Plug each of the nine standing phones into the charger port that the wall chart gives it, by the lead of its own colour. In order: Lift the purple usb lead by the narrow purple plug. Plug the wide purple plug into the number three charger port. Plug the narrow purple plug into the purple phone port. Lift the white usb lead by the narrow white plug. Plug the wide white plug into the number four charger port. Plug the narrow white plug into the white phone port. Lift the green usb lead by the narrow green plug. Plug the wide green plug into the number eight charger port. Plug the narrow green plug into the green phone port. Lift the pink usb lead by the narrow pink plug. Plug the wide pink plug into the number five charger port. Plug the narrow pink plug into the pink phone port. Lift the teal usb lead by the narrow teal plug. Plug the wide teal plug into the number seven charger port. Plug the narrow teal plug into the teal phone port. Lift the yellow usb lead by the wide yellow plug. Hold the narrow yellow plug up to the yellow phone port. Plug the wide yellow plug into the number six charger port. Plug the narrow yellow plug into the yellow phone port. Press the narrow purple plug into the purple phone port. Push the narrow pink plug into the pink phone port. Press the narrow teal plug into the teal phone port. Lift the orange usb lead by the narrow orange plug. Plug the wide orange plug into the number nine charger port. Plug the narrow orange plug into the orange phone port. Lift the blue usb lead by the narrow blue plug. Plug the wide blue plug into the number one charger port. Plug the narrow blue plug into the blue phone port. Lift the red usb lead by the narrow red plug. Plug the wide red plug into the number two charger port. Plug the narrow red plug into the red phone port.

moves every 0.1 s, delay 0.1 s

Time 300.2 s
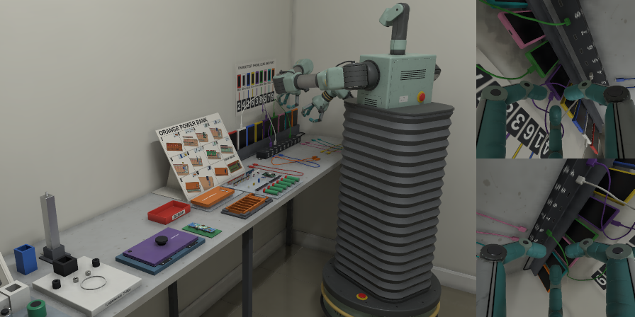C517 R590625853444574537438433541030t500477633i520511632m480511633e678624824 L561609855460587527573549452027t500522632i519489633m482489633e548569780

L492480431507499511500
L491481432507499512500
L489482432507500512500
L489483437506500511500e477471460
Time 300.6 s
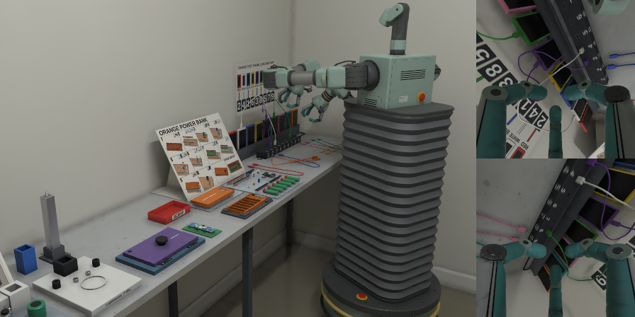C517 R590625853444574537438433541030t500477633i520511632m480511633e678624824 L557602832448578535565563457027t500522632i519489633m482489633e536560764

L491486447505499509500e484473467
L494490463503499507500e490480478
L498495480
hold
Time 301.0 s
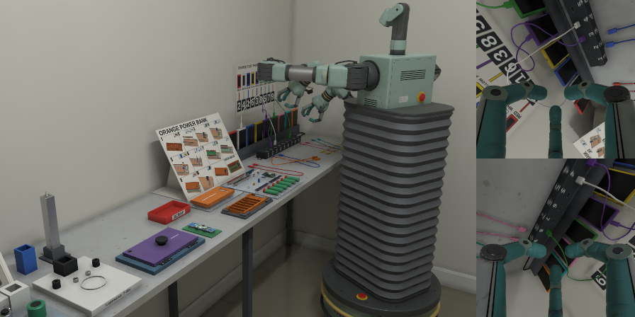C517 R590625853444574537438433541030t500477633i520511632m480511633e678624825 L553599817441571539559571461027t500522632i519489633m482489633e531553754

L501498498
hold
hold
B500501503
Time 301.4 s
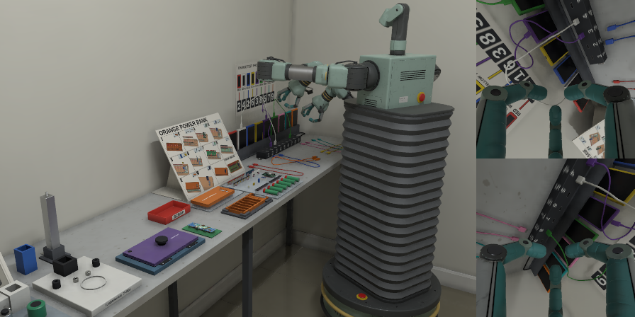C517 R590625853444574537438433541030t500477633i520511632m480511633e678624825 L553599817441571539559571461027t500522632i519489633m482489633e531552754

B498503513
B496507527
B493512542
B491516555
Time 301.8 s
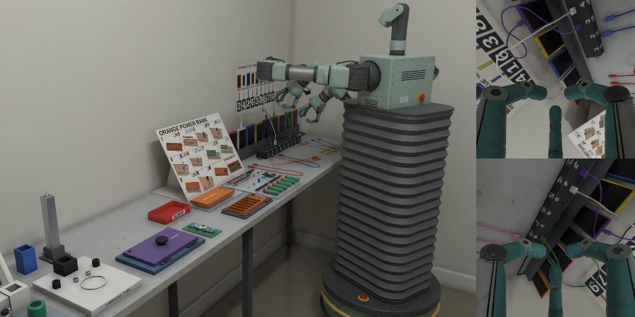C517 R581625845441574532435433536030t500477633i520511632m480511633e670624822 L547598806438571534562571465027t500522632i519489633m482489633e528552742

B489518565
B489519571
B488519573
B488519572
